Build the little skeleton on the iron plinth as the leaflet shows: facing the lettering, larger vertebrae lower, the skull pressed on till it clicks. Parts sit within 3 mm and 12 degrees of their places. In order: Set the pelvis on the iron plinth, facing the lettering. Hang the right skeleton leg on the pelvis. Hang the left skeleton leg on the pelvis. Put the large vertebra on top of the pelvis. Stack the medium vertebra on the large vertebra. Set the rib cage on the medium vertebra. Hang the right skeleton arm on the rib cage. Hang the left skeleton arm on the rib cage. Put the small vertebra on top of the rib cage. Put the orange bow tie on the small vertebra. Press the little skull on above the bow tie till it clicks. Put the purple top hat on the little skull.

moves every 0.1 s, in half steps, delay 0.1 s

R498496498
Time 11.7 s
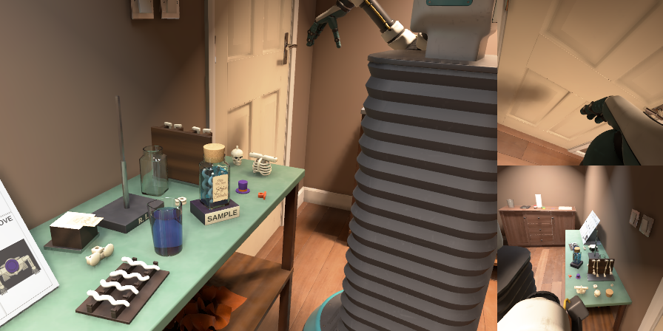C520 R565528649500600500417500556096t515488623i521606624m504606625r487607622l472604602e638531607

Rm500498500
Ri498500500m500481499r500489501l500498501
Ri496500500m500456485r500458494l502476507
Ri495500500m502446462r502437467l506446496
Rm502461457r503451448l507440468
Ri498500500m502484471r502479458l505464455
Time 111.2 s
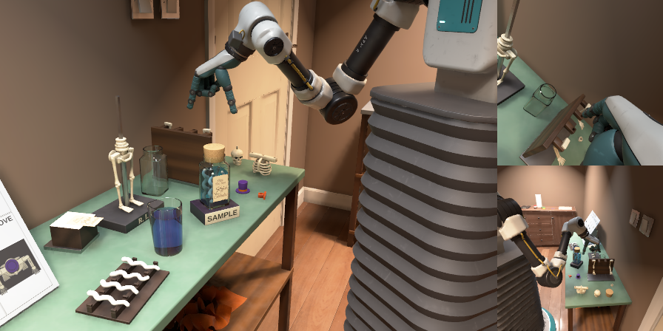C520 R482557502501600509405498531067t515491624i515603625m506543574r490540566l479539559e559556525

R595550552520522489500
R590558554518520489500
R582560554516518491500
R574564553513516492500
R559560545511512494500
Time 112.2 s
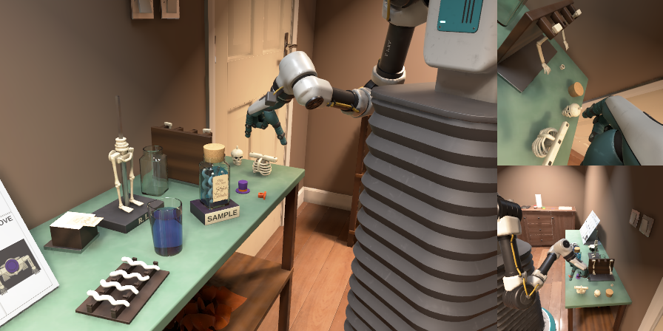C520 R511582523516595526415500553067t515491624i515603625m506543574r490540566l479539559e591555537

hold
hold
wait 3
R497498495
hold
hold
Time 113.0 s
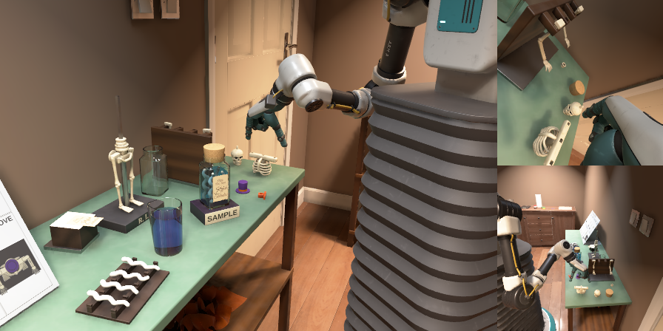C520 R510582523516595526415500553067t515491624i515603625m506543574r490540566l479539559e590555536

R501498496
hold
hold
R495514503
R493532507500502500500
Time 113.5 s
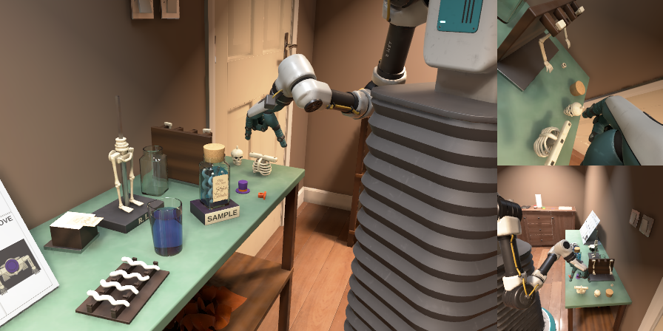C520 R510582522516595526415500553067t515491624i515603625m506543574r490540566l479539559e591555536

R494546509
R497548506
R501540504
R502528502
R502514500
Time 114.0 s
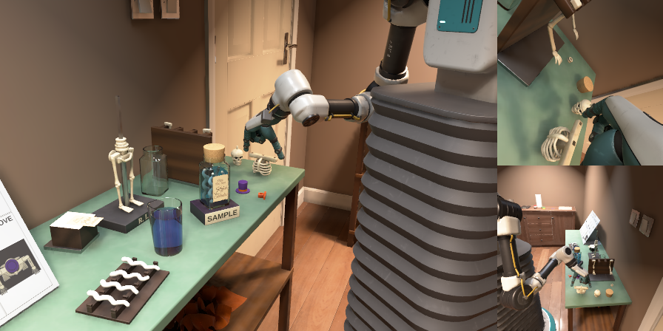C520 R509593525517595526415500553067t515491624i515603625m506543574r490540566l479539559e593555536

hold
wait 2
Rt500506501i500495501
hold
Rt500505500i500495500
Rt500503500i500496500
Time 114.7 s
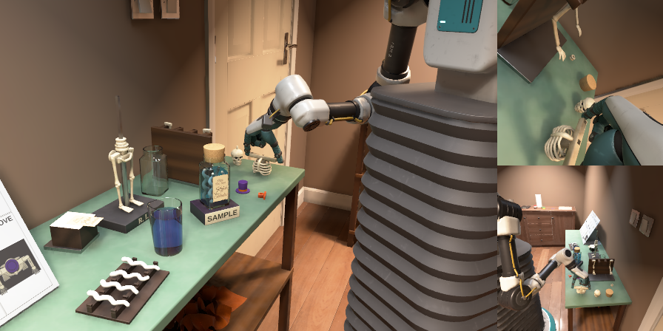C520 R510594525516595526415500553059t515496625i515598626m506543574r490540566l479539559e594555536

Rt500503500i500496500
Rt500502500i500498500
Rt500506501i500494501m500500498r500500498l500500499
Rt500511502i500490502m500500497r500500497l500500497
R498488498t500512502i500489502m500500497l501500497
R498470498t500512501m500500497r500500497
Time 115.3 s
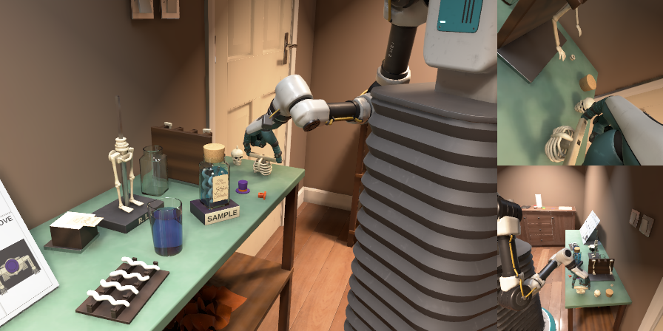C520 R510594525516595526415500553055t515499625i515595626m506543572r490540564l479539557e594555536

R493448495500496500500i501489501m500500497r500500497l501501498
R485432491500492498500t500511501m500500497l500500498
R470422487501486494500m500500497r500500497l500500498
R450416481500478490500m500500497l500500498
R433414477500468488500m500500497r500501497l500501498
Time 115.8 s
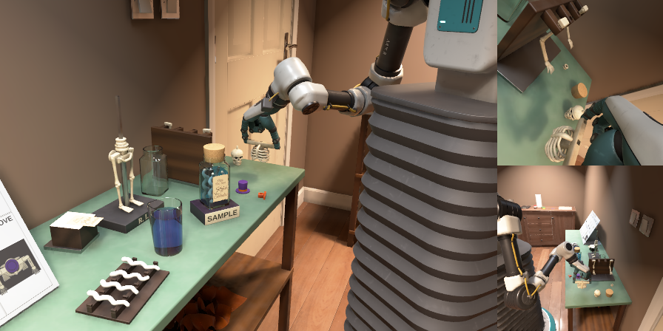C520 R506580524517595527412502548055t515499625i515594626m506543567r490540560l479539554e582552542

R421418475502464486500
R417424476502462488500t501511501m500501497r500501498l500501498
R415424475502462488500
R415422475500460490500
R417422474499460492500m500501499r500501499l500501499
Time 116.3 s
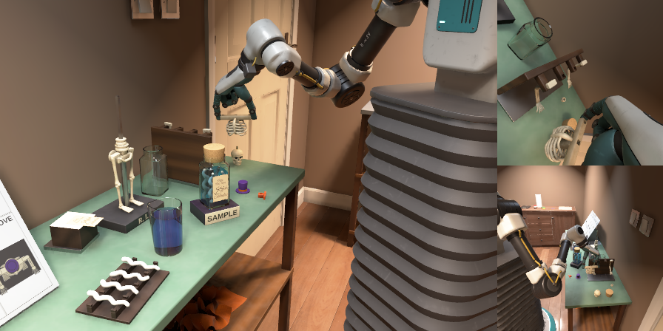C520 R488563519518593533403511522055t515499625i515594626m506544563r490541557l478541551e561547543

R419424474497460495500
R420424470496460497500
R423428465494460499500i500489501r499502499
R428434457494460499500
R433444450492460501500
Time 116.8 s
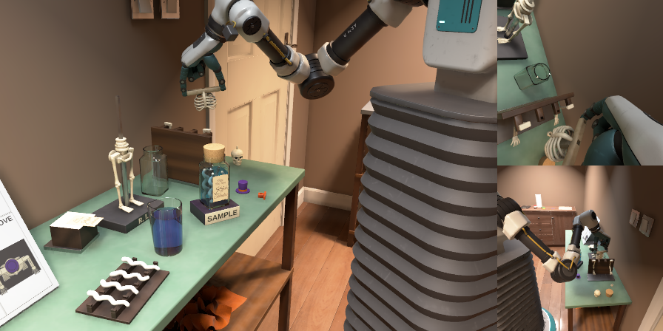C520 R466544512510593535402516485056t515499625i515594626m506545562r490543556l478542550e537540533

R436450445492460501500
R441456439491460503500
R445460432493460503500
R448464426493460503500
R448466422493460505500
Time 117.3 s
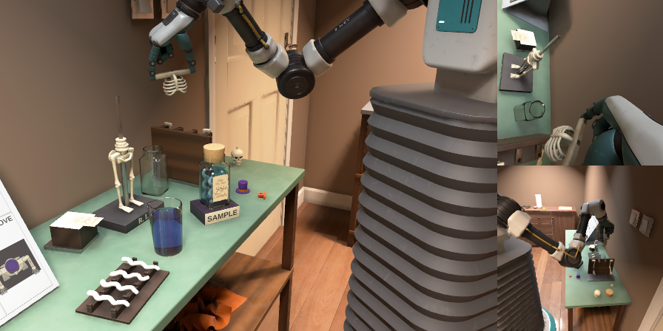C520 R450534498498595531413514453056t515499625i515594626m506545562r489543555l478542550e524536514

R453466421493462505500
R457466420493460505500
R461466418495460507500
R463466419494460509500
R465468417494462509500
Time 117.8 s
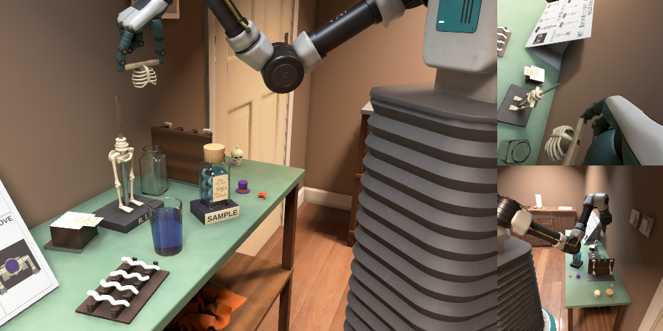C520 R439527480487596524431509428056t515499625i515594626m506545562r489543555l478542550e517531500

R471470420494464509500
R478476427494468509500
R484482437496472510500
R493496448497478508500
R502510462497486506500
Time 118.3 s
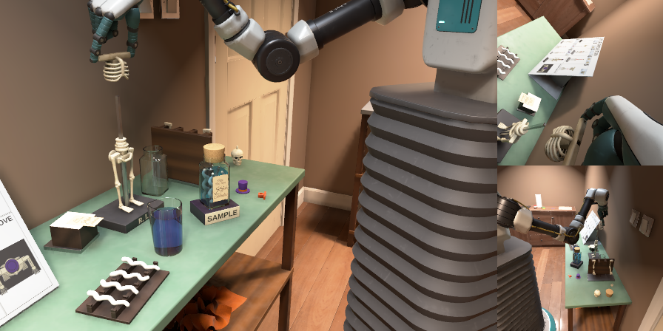C520 R431521460474595514456501410056t515499625i515594626m506545562r489543555l478542550e513522486

R508516479498492502500
R508510491
hold
hold
hold
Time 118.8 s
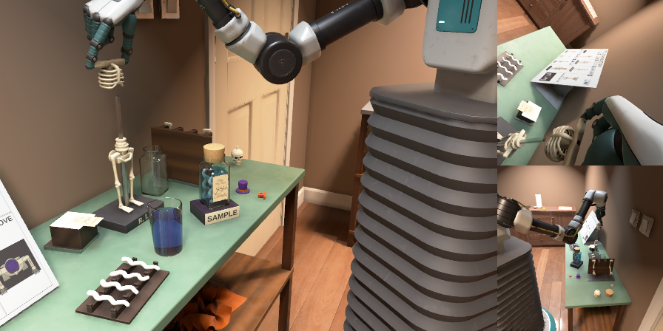C520 R431524456472595512460500408056t515499625i515594626m506545562r489543555l478542550e514524485

hold
hold
R506494501
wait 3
R513502494502502498500
R524506490503502496500
R524512488
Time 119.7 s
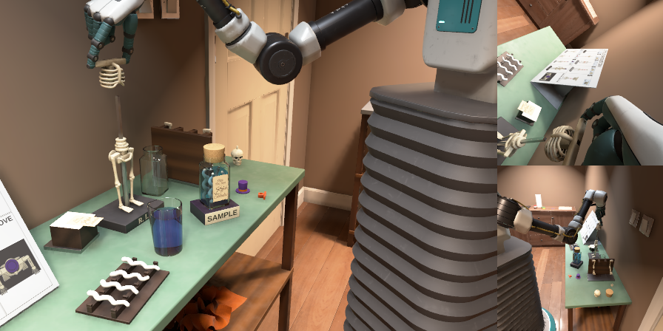C520 R433525456473595513460500408056t515499625i515594626m506545562r489543555l478542550e515525484

R516514491500500498500
R507512495
R502506498
R500504500
R498504500
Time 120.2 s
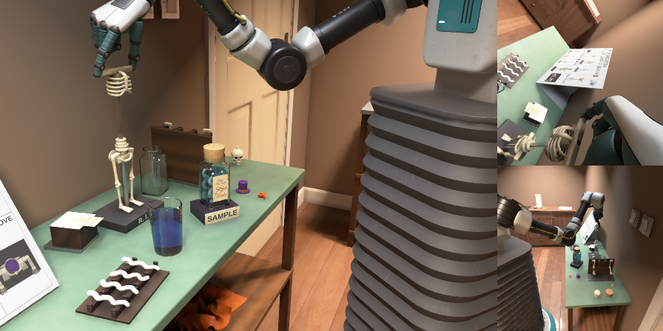C520 R435528455474596513460501409056t515499625i515594626m506545562r489543555l478542550e516528484

R500504500
R504504499
Rt499511501
hold
hold
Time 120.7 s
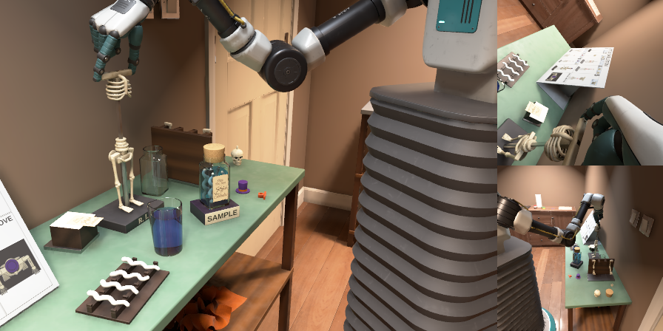C520 R435530455474596513460501409056t515499625i515594626m506545562r489543555l478542550e517528484

R502504498
R502514498500500502500
R504530501
R504538501
R502546500500500498500
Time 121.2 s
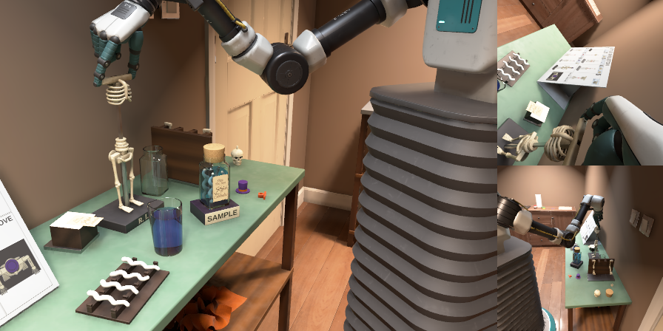C520 R435534455473596513460501409056t515499625i515594626m506545562r489543555l478542550e519531485

R500542500497500493500
R500532500493500483500
R498518502487500471500
R495508503484500465500
R495508503484500465500
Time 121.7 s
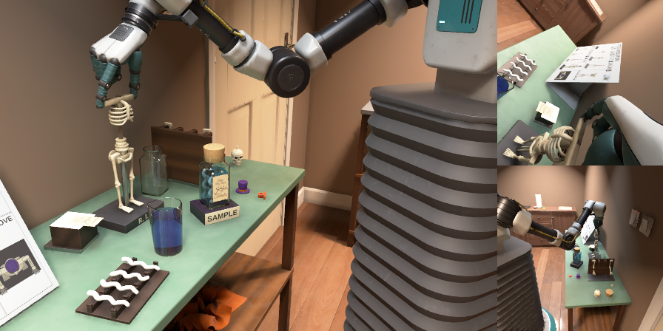C520 R435543455487599507460501408056t515499625i515594626m506545562r489543555l478542550e516528488

R495508503486502465500
R495510503486502465500
R498512502487500469500
R500520502488500476500
R500522502492500487500
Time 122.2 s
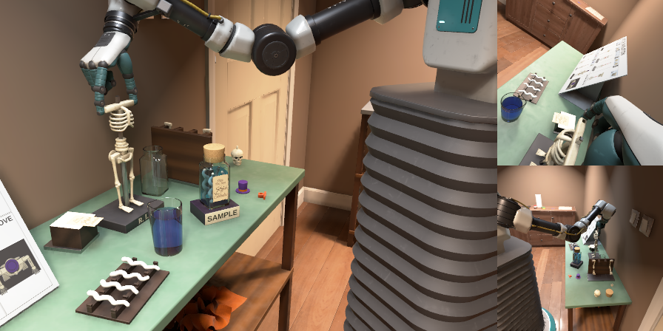C520 R434546455515599495460502408056t515499625i515594626m506545562r489543555l478542550e510517489

R502520500
R502512500
hold
hold
hold
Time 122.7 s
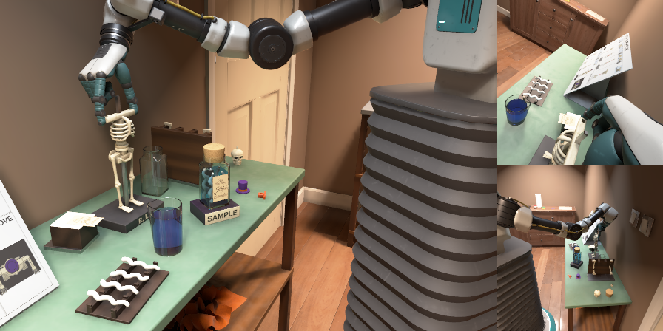C520 R434550455519598492460501408056t515499625i515594626m506545562r489543555l478542550e510517489

Rt500506501i500495501
Rt499500500i499500500
Rt500498500i500502500
R504496499t500496500i500504500
Rt500496500
Ri500503500m500499502r500499501l500499501
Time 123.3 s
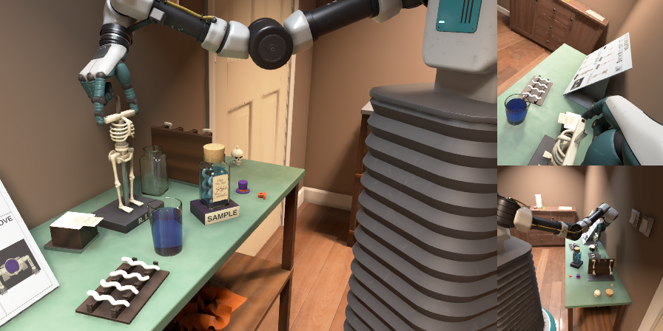C520 R434550455519598493460501408062t515495625i515599626m506545562r489543555l478542550e510517489

Rt500498499i500502499m500499505r500499502l501497503
Ri500502499m500500506r500498506l500499504
R502492498t500498499i500503499m500500506r500499504l501499503
R502482500i500504499m500499505
R500472500i500505499r500500502l501500502
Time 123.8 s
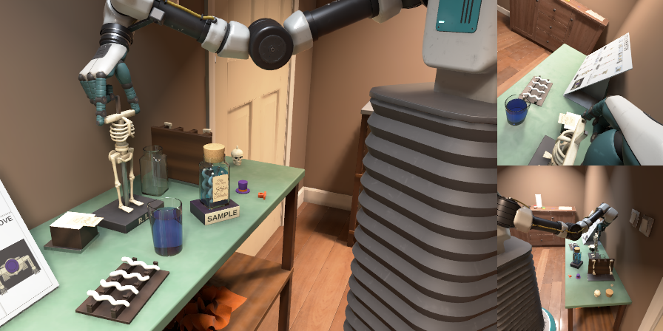C520 R434550455519598492460501408064t516492624i515599626m506544570r490541561l478540554e510517489

R500464502i500503499m500500502r500500503l500500502
R500462500m500500502
R500460502m500500502r500500502l500500502
R500466500r500500502
Rl501500502
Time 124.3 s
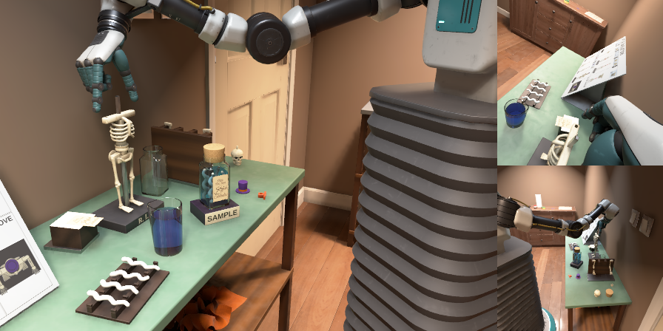C520 R433542456519598492460501408065t516492624i515600625m506543574r490541564l478539557e508512489

hold
Rr500499501
Rl500500501
R502494498t500507501i500496500
R497494504501500506500t500515501i500490500
R492492509502502512500
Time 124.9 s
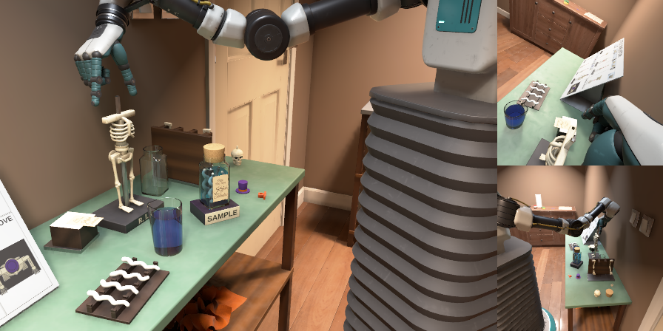C520 R433541456519598493460501408059t516496624i515596627m506544574r490540566l478539559e508512489

R484490522505502519500t499511500i500495499
R478490533508502524500t500510500i500493499
R480492549511502528500t500511500i500490500
R487496563513504533500t500509500i500490500
R509502581513504533500t500509500i500488500
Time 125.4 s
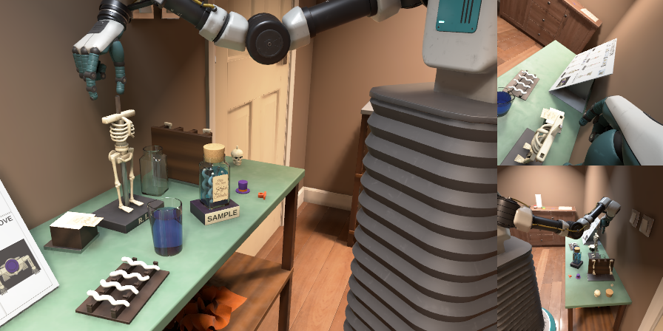C520 R427540463501600498458499409033t515515625i515582626m506544574r490540566l478539560e510518494

R529510590511504528500t500508500i500488500
R547518595508502522500t500509500i500487500
R555522593504502515500t500510500i500494500
R562526592501500508500t500505499i500493499
R562528590495500503500t500501499i500497499
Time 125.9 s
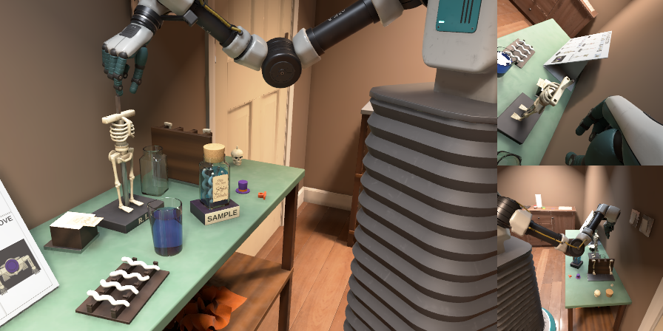C520 R433543484481598505456497410013t515527625i515566626m506544574r490540566l478539560e520531516

R560532591492500499500t500503499i500493499m500500499r500500499l501500499
R554532590491500494500t500502500i500499500m500500501r501500500l501500500
R544532587489500492500t500503499i500498499m500500501
R531528578488500490500t500501500i500501500r500500501
R519524570489500492500t500502500i500497500m500500499r499500500
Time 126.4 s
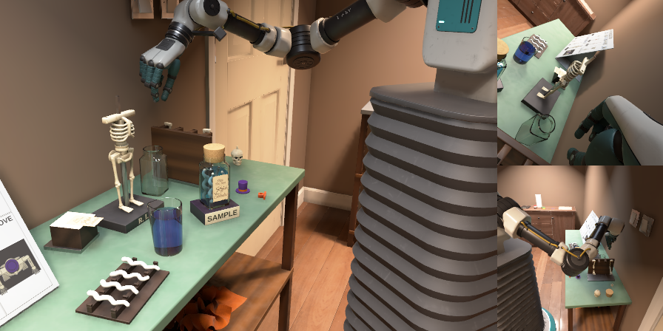C520 R447552507483599499456492410005t515532624i516561624m506543574r491540566l479539559e539517557

R510522562489500492500t500506499i501493499m500500497r499500498l500500498
R504520547t501509497i502490497m500500497r500500497
R501518533494500497500t499497501i499504501m500500501r500500501l500500501
R500510514t499494502r500500502
R501504504
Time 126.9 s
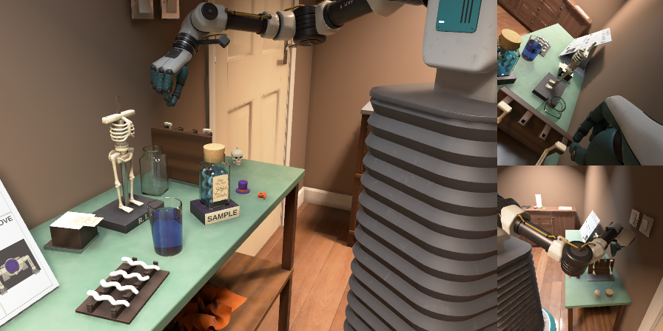C520 R448558520487599492456488411000t515535623i516557624m506543573r490540565l479539559e541510562

R502498498
hold
Ri500501500
R501504494
R500520486
R501534480
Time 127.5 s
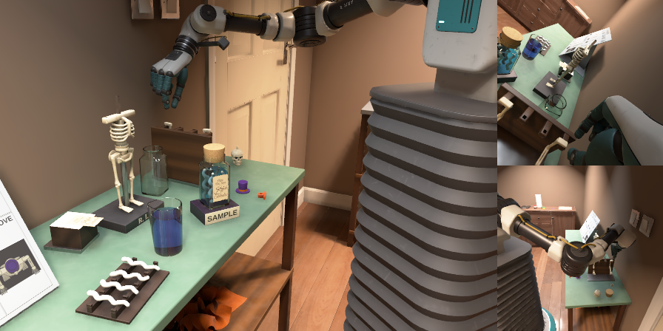C520 R448559519488599492456488411006t515531625i515562625m506544574r490540566l479539560e541512560

R503540480
R504538487
R503532492
R503520496
hold
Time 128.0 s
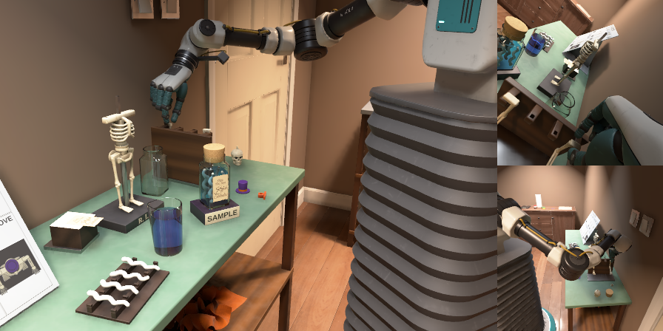C520 R448569516488599492456488411007t515531625i515562625m506544574r490540566l479539560e541520556

hold
R502496498
hold
Rt500506500i500495500
hold
Rt500506500i500494500
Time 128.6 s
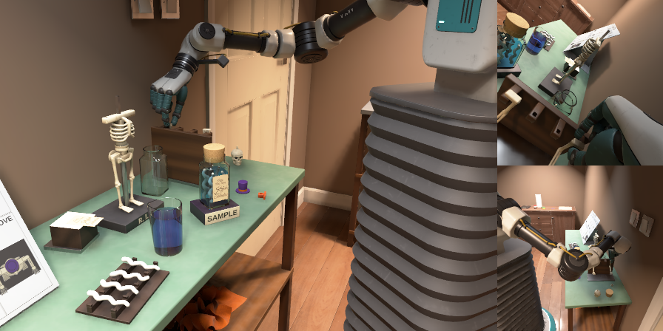C520 R448570516488599492456488411003t515534625i516560626m506544574r490540566l479539560e541520556

Rt500505500i500497500
Rt501504498i501495498r500500499l500500499
Rt501507497i502491497m500500497r500500497l500500497
R502494498
R502476498t501508498m500500497r500500497l501500497
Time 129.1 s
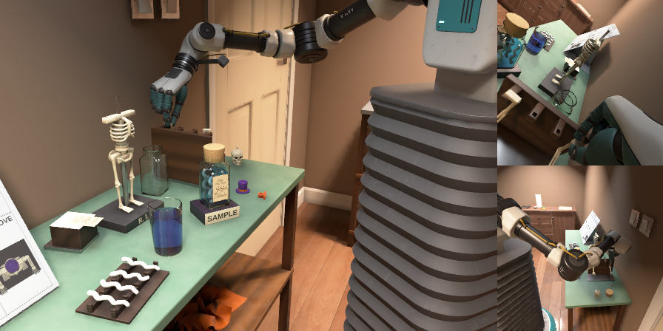C520 R448570516488599492456488411000t515536624i516557626m506544572r490540564l478539558e541520556

R505456497m500500497r500500497
R509434493500502498500m500500497r500500497l501501498
R519420485497504495500
R529408472495504491500m500500497r500501497l500500498
R538404458494506485500
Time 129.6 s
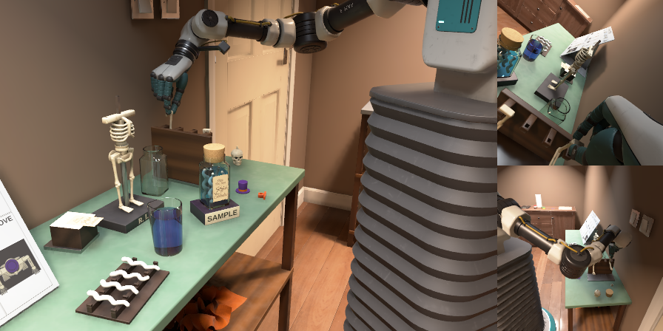C520 R450557514489599492454488412000t515537625i517557626m506544568r490540560l479540555e541507563

R536406441491510480500m500500497l500501498
R532410428489514480500
R524416419487518480500m500501498r500501499
R515422411487520480500
R504430403487524480500
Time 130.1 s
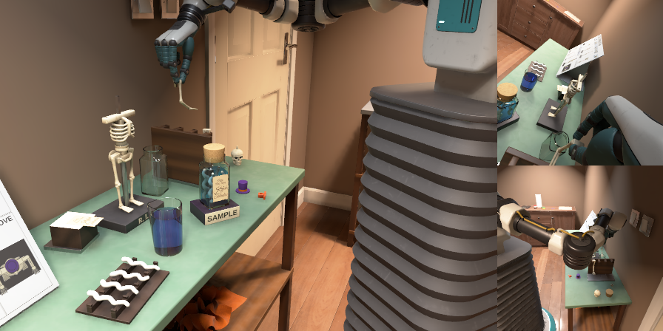C520 R458535499503599484443489418000t515537625i517557626m506545564r490541558l479541552e538506561

R493436397489528482500
R482444393490534486500
R473454396491536490500
R468462399493536493500
R465470407497536495500
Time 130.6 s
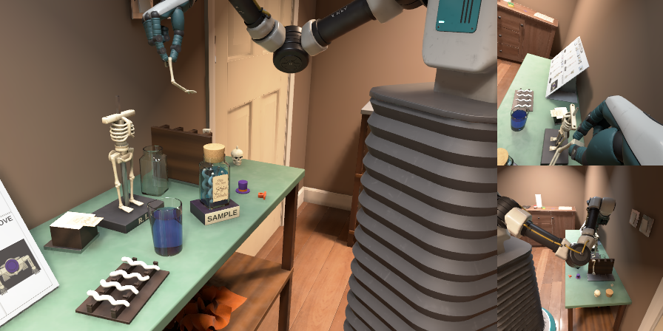C520 R454522474510596473423490437000t515537625i517557626m506545564r490541558l479541552e523529527

R461480416500536498500
R458486422502536500500
R457494430504536503500
R456500434508536503500
R453506439510536504500t502508498r500501500
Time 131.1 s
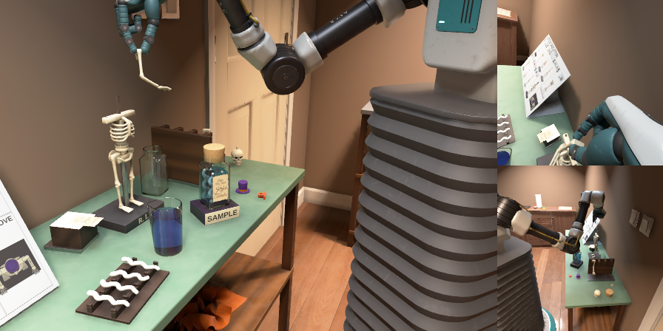C520 R445518456504595470409491460000t515537625i517557626m506545564r490541558l479541552e518532496

R449512441513538504500
R448518447515540505500
R449524453518540503500
R454530462518540503500
R456536470518538501500
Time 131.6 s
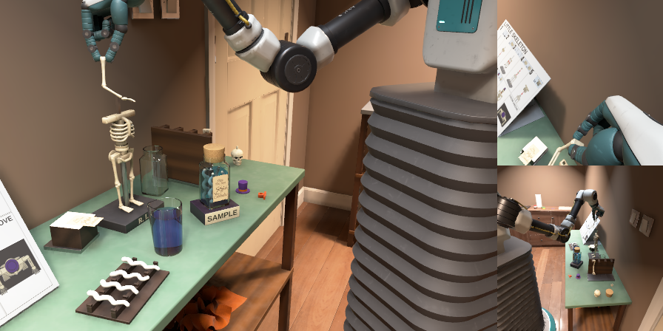C520 R432521442494598480401492489000t516537625i517557626m506545564r490542558l479541552e520526470

R461542479518538501500
R464546486518538499500
R475550494516538499500
R484550501514536498500
R496548510510532500500
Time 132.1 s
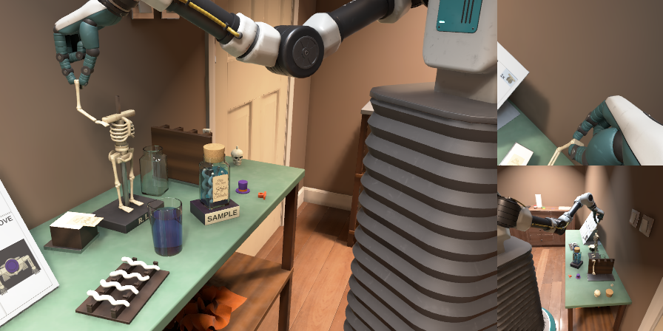C520 R422532438492600498403492523000t516537625i517557626m506545564r490542558l479541552e520517458

R506540511506528499500
R514532513504522499500
R516524511502516500500
R513514506
hold
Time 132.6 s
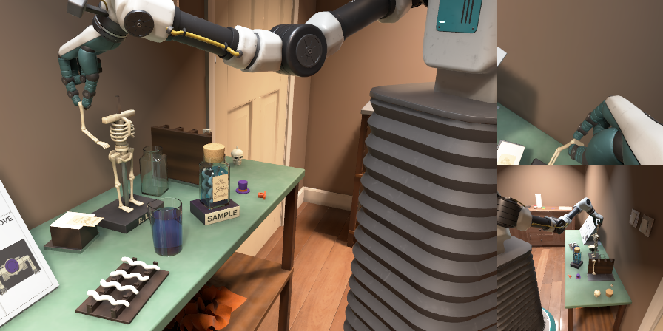C520 R424541441492600503409492541000t516537625i517557626m506545564r490542558l479541552e522519457

hold
hold
R515496505500502498500
R527498511
R532500516500504498500
R530504513
